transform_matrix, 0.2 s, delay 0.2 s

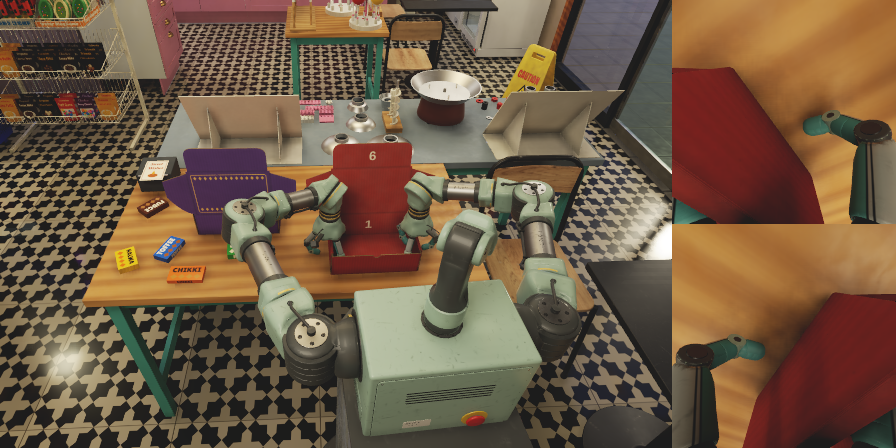R 537 -124 7, 0 -4 -100, 4 100 -4, 47, tips 0 -31 132, 27 17 133, -27 17 133. L 550 140 5, 0 3 -100, 5 100 3, 47, tips 0 31 133, 27 -17 133, -27 -17 133. Base. Camera -390 232 985, 73 -9 -67, -11 -99 1
right matrix: -0.999 0.039 0.000 0.537 0.039 0.999 -0.037 -0.124 -0.002 -0.037 -0.999 0.007; gripper: 0.047; thumb: 0.000 -0.031 0.132; index: 0.027 0.017 0.133; middle: -0.027 0.017 0.133
left matrix: -0.999 0.051 -0.001 0.550 0.051 0.998 0.033 0.140 0.003 0.032 -0.999 0.005; gripper: 0.047; thumb: 0.000 0.031 0.133; index: 0.027 -0.017 0.133; middle: -0.027 -0.017 0.133
base: 0.000 0.000 0.000

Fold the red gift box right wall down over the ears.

right matrix: -0.999 0.045 -0.003 0.509 0.045 0.998 -0.037 -0.192 0.001 -0.038 -0.999 0.005; gripper: 0.048; index: 0.032 0.006 0.132; middle: -0.031 0.007 0.132
left matrix: -0.999 0.046 0.000 0.524 0.046 0.998 0.034 0.083 0.002 0.034 -0.999 0.006; gripper: 0.046; index: 0.030 -0.007 0.132; middle: -0.030 -0.008 0.131
